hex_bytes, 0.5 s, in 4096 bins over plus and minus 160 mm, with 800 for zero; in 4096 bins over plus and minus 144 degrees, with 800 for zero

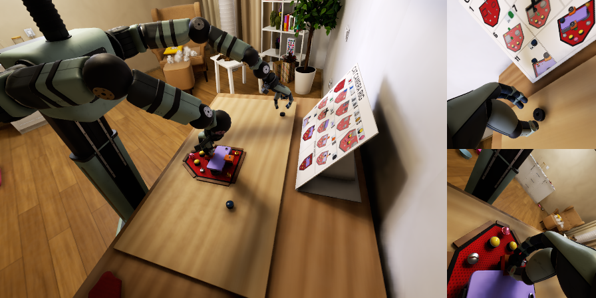R -116 520 579, 0 100 0, -56 0 83, 19, tips 12 24 104, 20 56 105, 5 54 105, -8 34 54. L 215 526 855, 0 100 0, -100 0 -2, 34, tips 12 -16 105, 20 -63 105, 6 -62 106, -8 -34 55. Base. Camera 590, -8 66 75, 99 11 0

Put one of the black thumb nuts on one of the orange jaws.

80A8067F2802800B24FAD8148897D37F67C37EA8037D17F18008047DC8057FF805800800800945800800800800800800800800800800800800800800800
